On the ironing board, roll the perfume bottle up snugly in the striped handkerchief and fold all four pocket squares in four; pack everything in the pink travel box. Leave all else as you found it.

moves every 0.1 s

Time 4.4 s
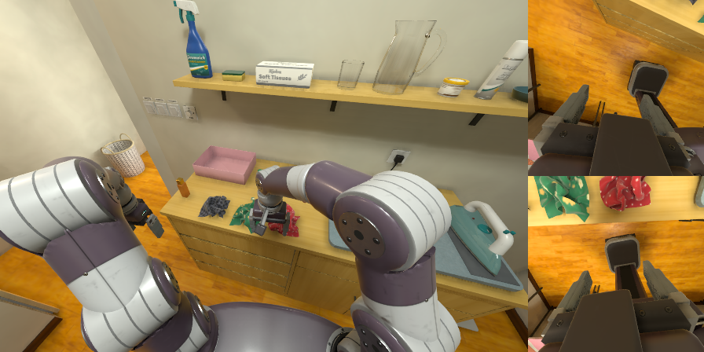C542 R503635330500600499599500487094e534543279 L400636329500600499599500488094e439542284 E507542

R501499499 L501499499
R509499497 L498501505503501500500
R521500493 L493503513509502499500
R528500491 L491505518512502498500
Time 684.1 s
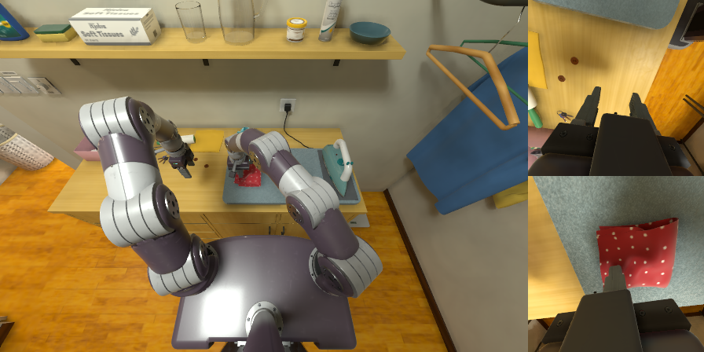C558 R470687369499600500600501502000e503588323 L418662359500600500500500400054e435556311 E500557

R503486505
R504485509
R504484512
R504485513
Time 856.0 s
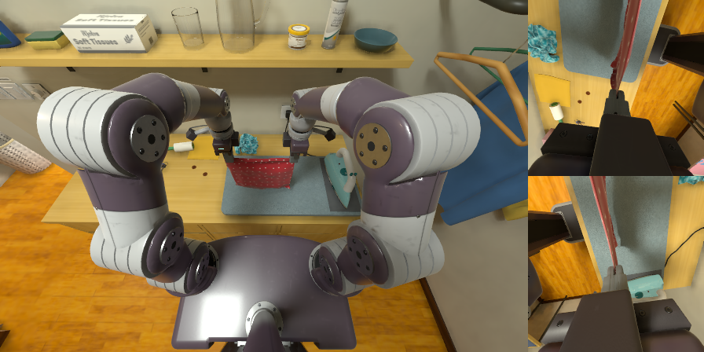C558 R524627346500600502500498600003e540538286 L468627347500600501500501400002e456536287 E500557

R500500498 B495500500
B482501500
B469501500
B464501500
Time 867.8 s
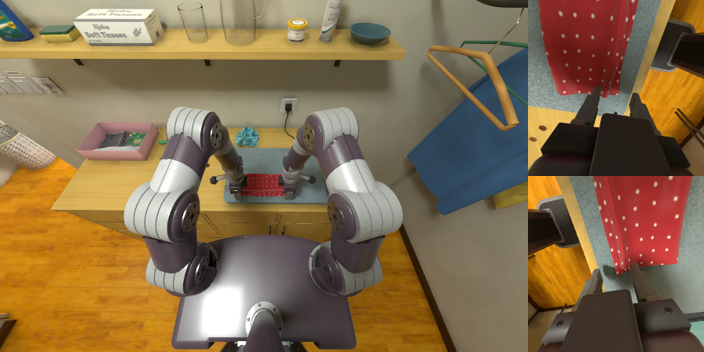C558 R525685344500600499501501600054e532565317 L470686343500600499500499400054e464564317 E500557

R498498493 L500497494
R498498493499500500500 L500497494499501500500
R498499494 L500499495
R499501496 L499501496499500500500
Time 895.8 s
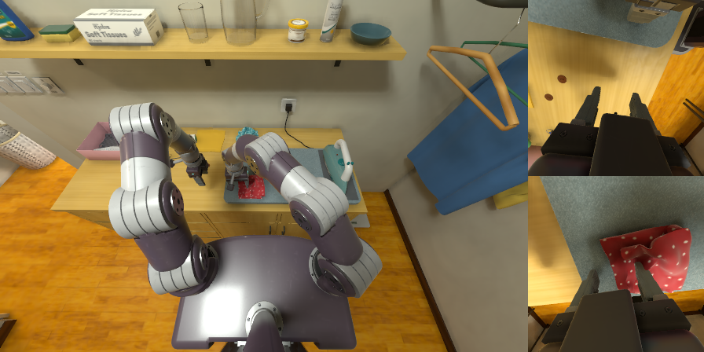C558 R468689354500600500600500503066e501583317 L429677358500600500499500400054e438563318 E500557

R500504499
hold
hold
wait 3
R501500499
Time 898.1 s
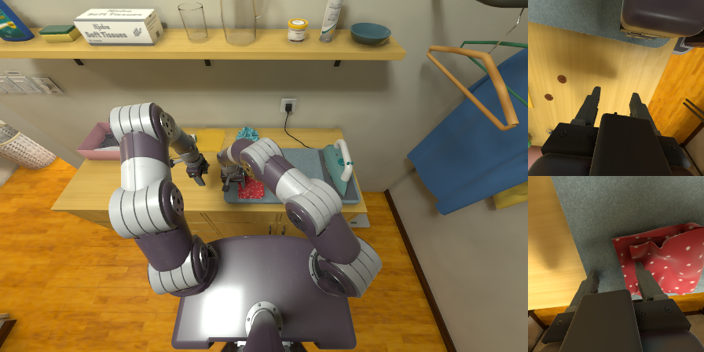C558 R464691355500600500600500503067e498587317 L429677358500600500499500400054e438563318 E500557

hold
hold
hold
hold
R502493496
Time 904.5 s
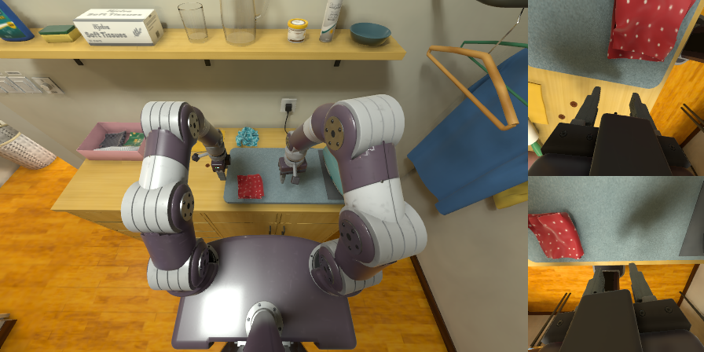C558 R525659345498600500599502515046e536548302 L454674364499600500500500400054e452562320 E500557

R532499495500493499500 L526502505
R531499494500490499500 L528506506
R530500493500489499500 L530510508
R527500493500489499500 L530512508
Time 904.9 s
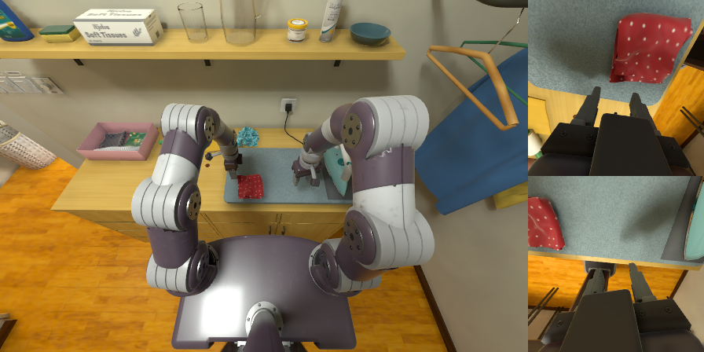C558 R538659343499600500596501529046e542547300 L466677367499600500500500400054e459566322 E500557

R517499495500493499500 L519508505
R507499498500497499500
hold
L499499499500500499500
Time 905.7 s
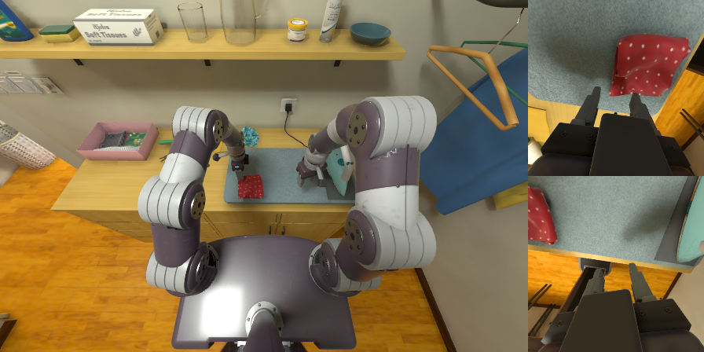C558 R541659342499600500594500533046e544546299 L473680368500600500500500400054e463568324 E500557

L529505495498500500500
L525506495498501500500
L519506496498501499500
L512507497498500499500
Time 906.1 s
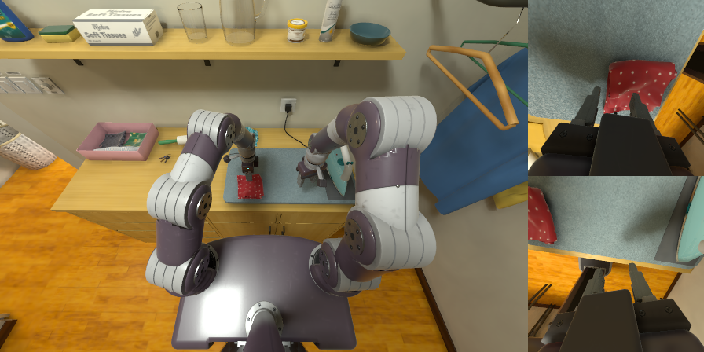C558 R541659342499600500594501533046e544546299 L482683366500600497499497400054e469572325 E500557

L506507497
L502508498
L500509498
L500509499
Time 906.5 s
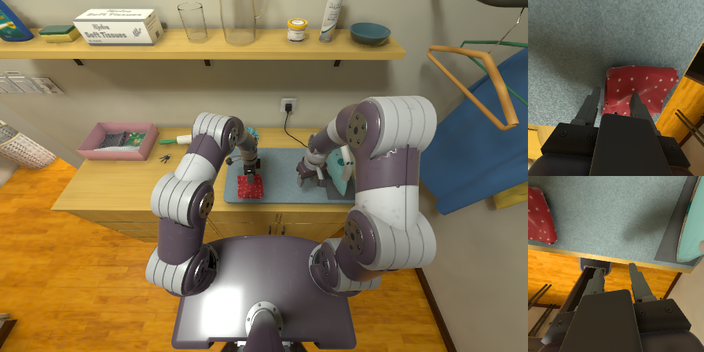C558 R541659342499600500594501533046e544546299 L483687366500600496499496400054e470575326 E500557

L500510499
L500510499
L499506499
hold
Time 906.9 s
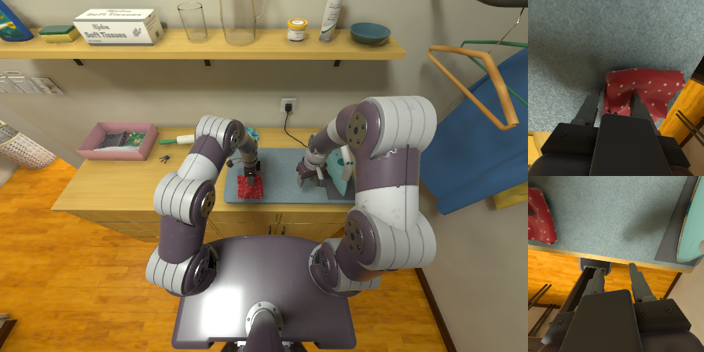C558 R541659342499600500594501533046e544546299 L483690366500600496499496400054e471578327 E500557

hold
L500499499
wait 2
L500501499
L500503499
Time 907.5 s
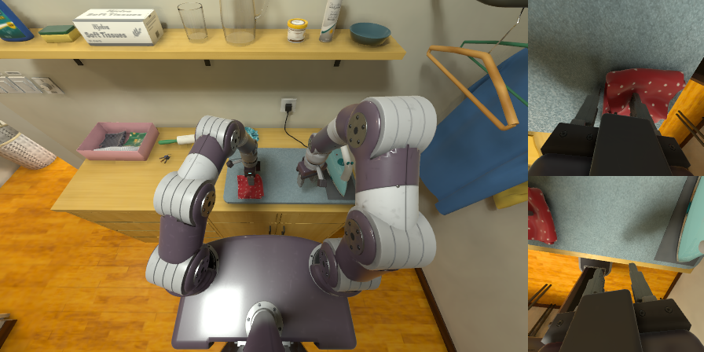C558 R541659342499600500594501533046e544546299 L484691366500600496499496400054e471578327 E500557

L499505499
L499505499
L500504498
L500505498
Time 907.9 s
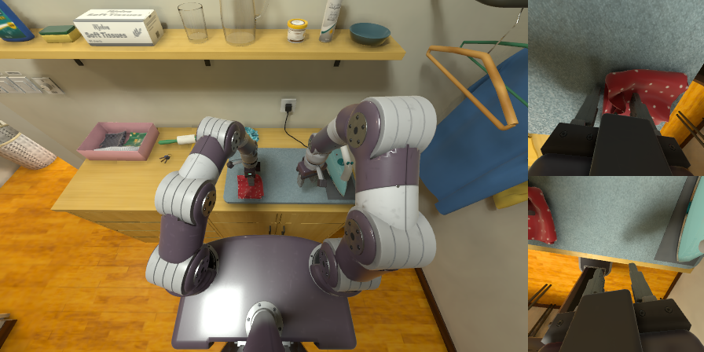C558 R541659342499600500594501533046e544546299 L484692366500600496500496400054e471579328 E500557

hold
L499504498500500500493
L499504497
L500504496500500500492
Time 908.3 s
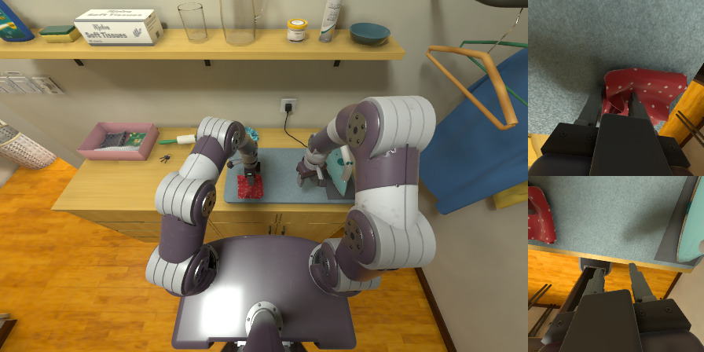C558 R541659342499600500594501533046e544546300 L483692366500600496500496400042e471579328 E500557

R499499499 L500504494
L499504495501500499492
L499504494
L500504495501500500493
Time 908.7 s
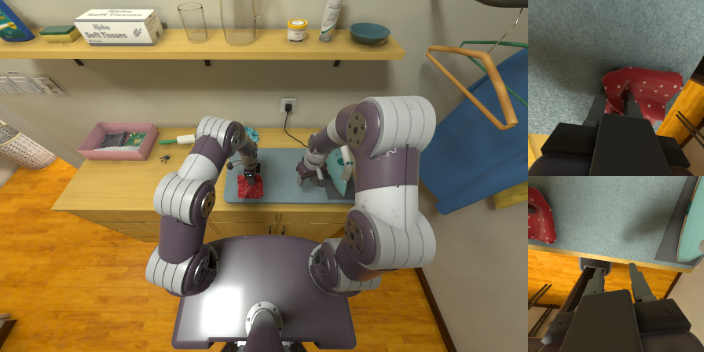C558 R541659342499600500594501533046e544546300 L483692364500600496500496400028e471578328 E500557

L500504494
L499504495500500500492
L499503494
L500504495501500500493
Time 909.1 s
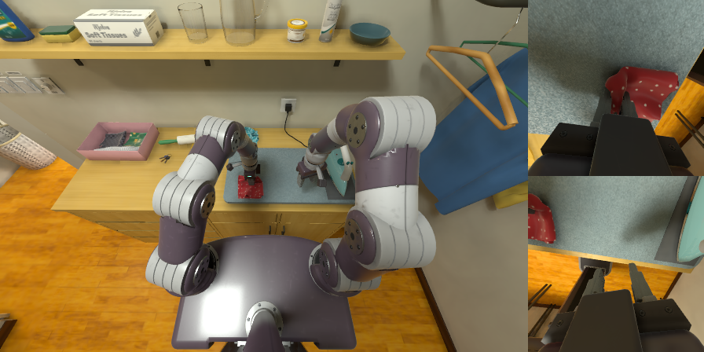C558 R541659342499600500594501533046e544546300 L483692362500600495500495400015e471577327 E500557

L500503494
L500503494500500499492
L500504493500500499494
L499504493500500500494
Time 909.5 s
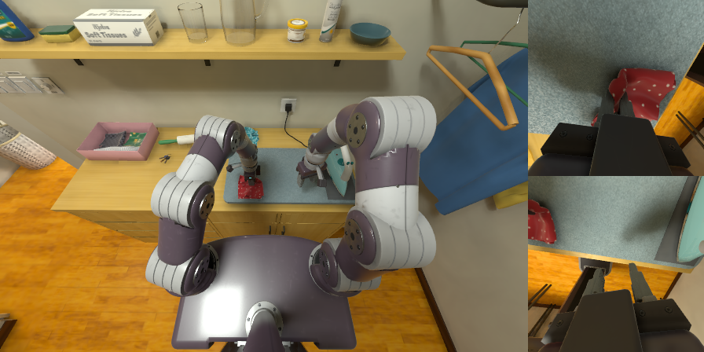C558 R541659342499600500594501533046e544546299 L484692361500600497500497400012e471576326 E500557

L499504492499500500494
L500504492499500500495
L499504493499500500494
L499504494499500500495
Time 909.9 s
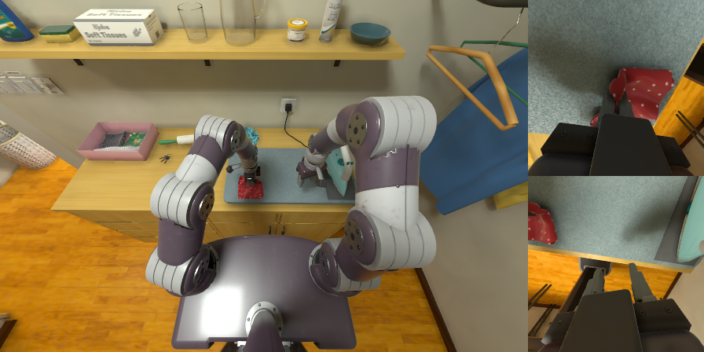C558 R541659342499600500594501533046e544546299 L484692360500600497499497400011e471576325 E500557

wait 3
L499501497
L499502495
L499501495499500500500
L499499495
L499496496499500500500
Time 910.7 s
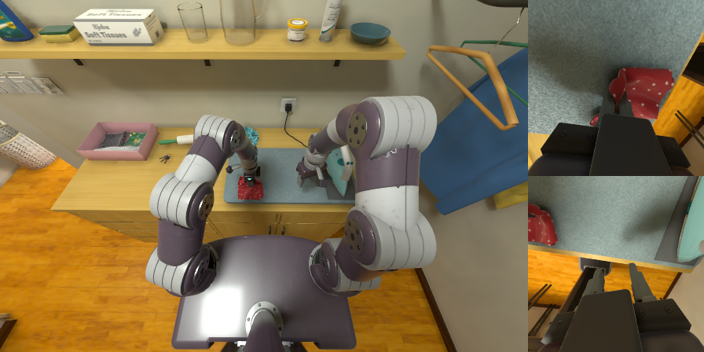C558 R541659342499600500594501533046e544546299 L483691359500600496499496400010e471576325 E500557

L500494497
L500491498
L500489498501500500500
L500487497502500500500
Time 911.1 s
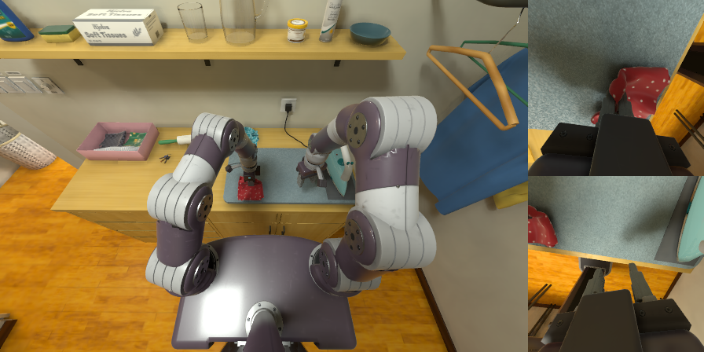C558 R541659342499600500594501533046e544546299 L483688358500600496499496400010e471573323 E500557

L500485495502500500500
L499482495502500500500
L499482495
L499488496
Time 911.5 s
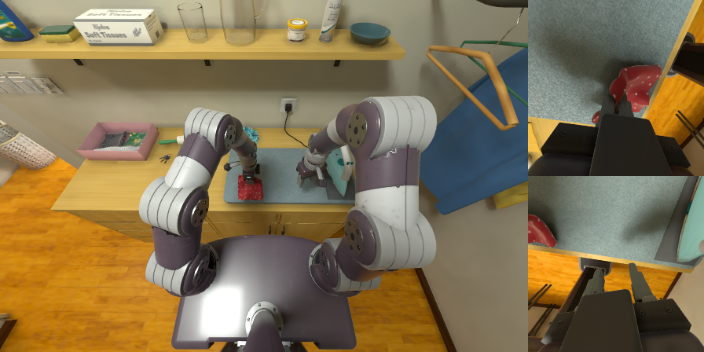C558 R541659342499600500594501533046e544546299 L483681356500600499499499400010e470567319 E500557

L500495498500500500500
hold
hold
hold
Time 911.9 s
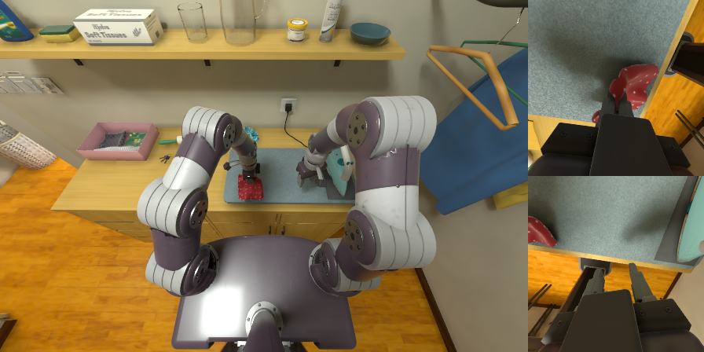C558 R541659342499600500594501533046e544546299 L483680356500600499499499400010e470566319 E500557

hold
hold
L499499499
hold
L499500499
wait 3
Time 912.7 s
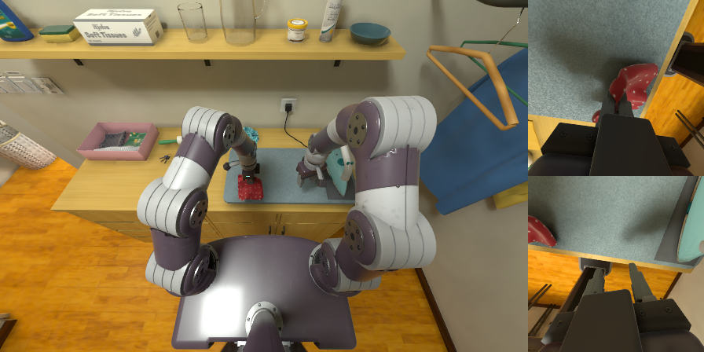C558 R541659342499600500594501533046e544546299 L483680356500600499499499400010e470566319 E500557

L500492498
L499486498
L499483498501500500500
L499484498
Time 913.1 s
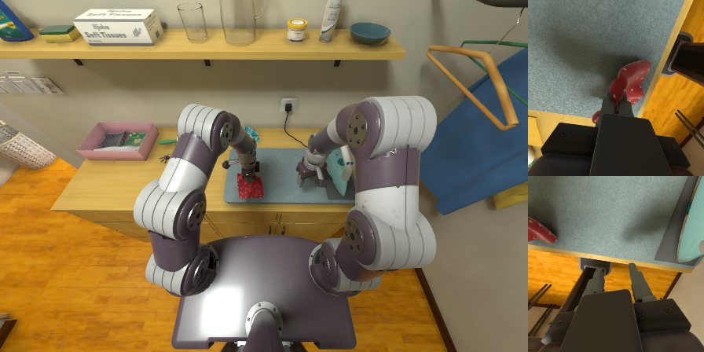C558 R541659342499600500594501533046e544546299 L483676356500600500499500400010e469563317 E500557

L500484498
L500484499
L499483500
L498484500
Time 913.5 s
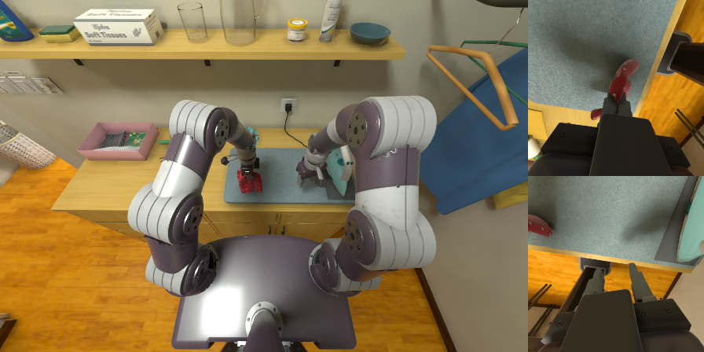C558 R541659342499600500594501533046e544546299 L483669356500600500499500400007e468558313 E500557

L498484501
L498484502
L498484503
L498485503
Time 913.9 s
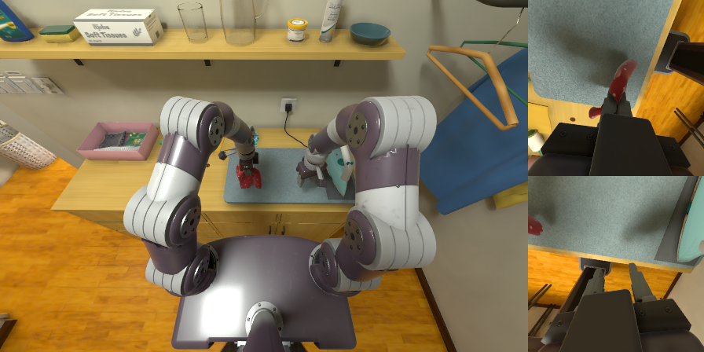C558 R541659342499600500594501533046e544546299 L482663357500600500500500400007e467555311 E500557

L499490502
hold
hold
hold
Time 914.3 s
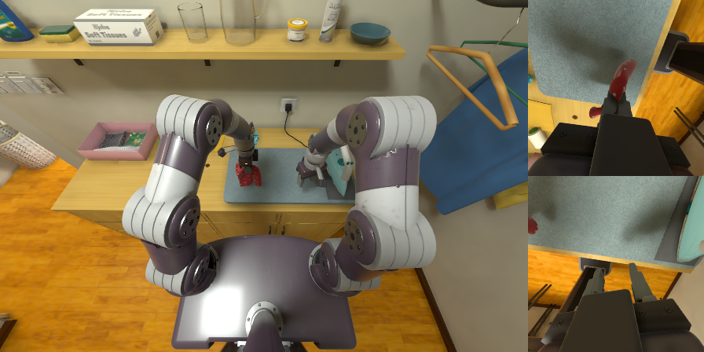C558 R541659342499600500594501533046e544546299 L482660358500600500500500400007e467554311 E500557

hold
hold
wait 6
L495494499502500500500
L490488500504500500500
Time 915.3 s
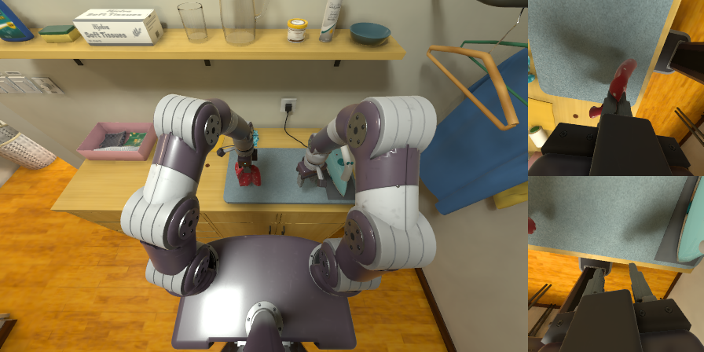C558 R541659342499600500594501533046e544546299 L481659358500600502499502400007e466553310 E500557

L488485500504500500500
L488485501504500500500
L488486501504500500500
L489487501504500500500
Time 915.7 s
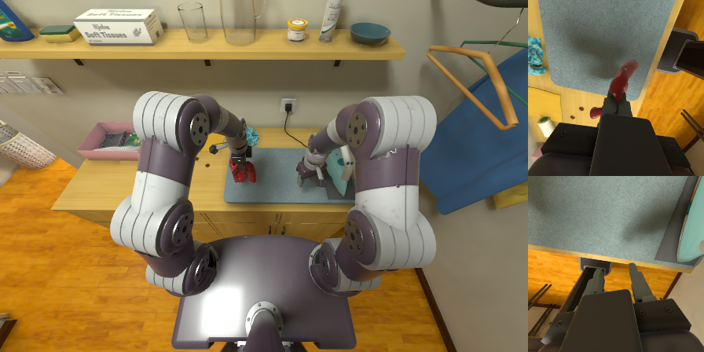C558 R541659342499600500594501533046e544546299 L476653359501600508500508400007e463549305 E500557

L493492500
L497496499
L499499499500500501500
L500499499
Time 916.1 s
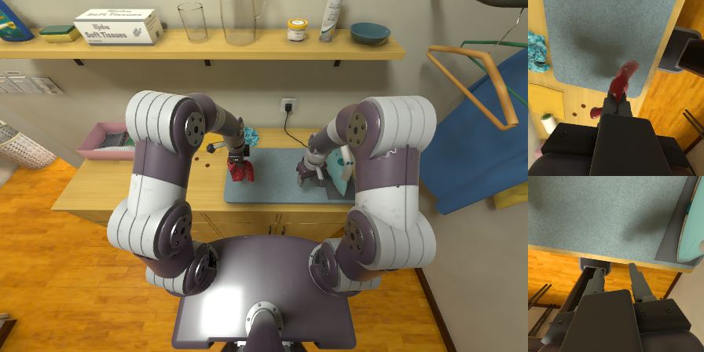C558 R541659342499600500594501533046e544546299 L474652359500600509499509400007e462548304 E500557

hold
hold
hold
hold
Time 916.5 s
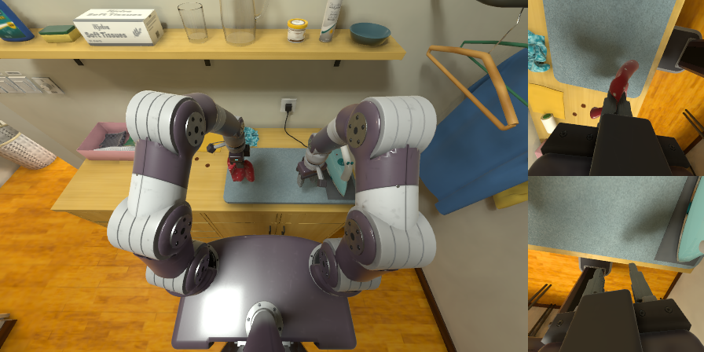C558 R541659342499600500594501533046e544546299 L474652359500600509499509400007e462548304 E500557

hold
B500504500
B501509500
B502516500
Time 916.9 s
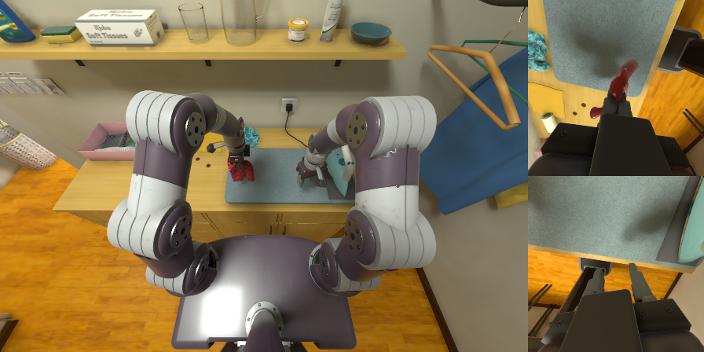C558 R541659342499600500594501533046e544546299 L474651359499600509499509400007e461548304 E500557

B503522500
B503529500
B504535500
B505540499
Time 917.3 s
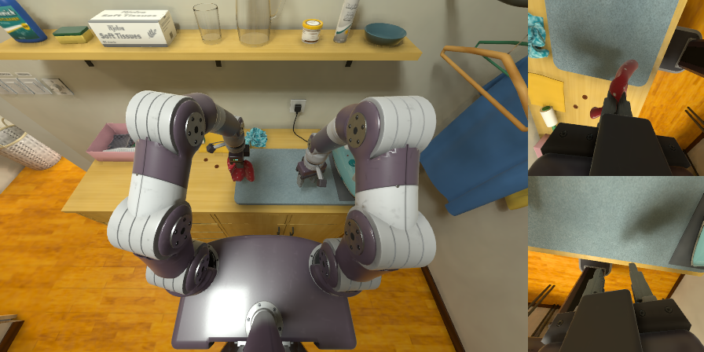C558 R541659342499600500594501533046e545546299 L474652359500600509499509400007e463548303 E500557

B505545499
B506550500
B506555500
B507559500
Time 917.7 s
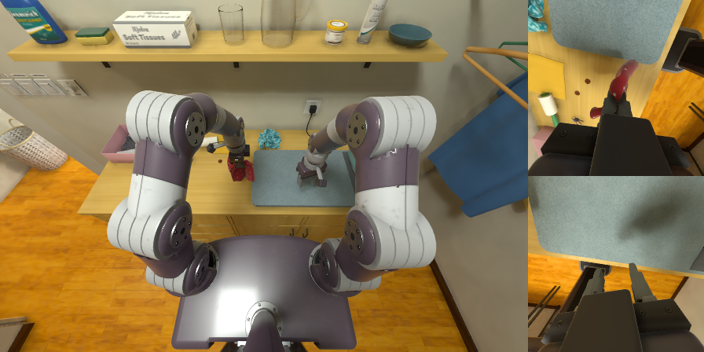C558 R541659342499600500594501533046e546546299 L474652359500600509499509400007e464548303 E500557

B507562500
B508565500
B508569499
B508571499
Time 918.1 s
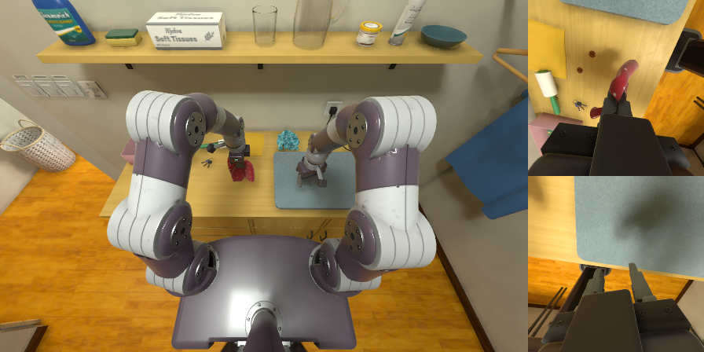C558 R541659342499600500594501533046e547546299 L474652359500600509499509400007e465548303 E500557

B508573500
B509574500
B509573499
B508574499
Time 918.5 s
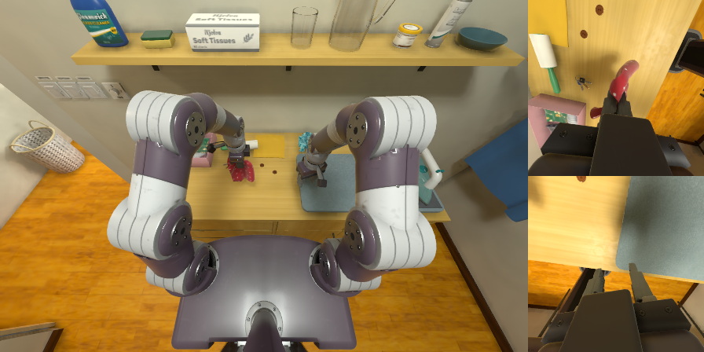C558 R541659342499600500594500533046e548546299 L475652359500600509499509400007e466548303 E500557

B508573500
B508572500
L500499499 B508570500
B508568499
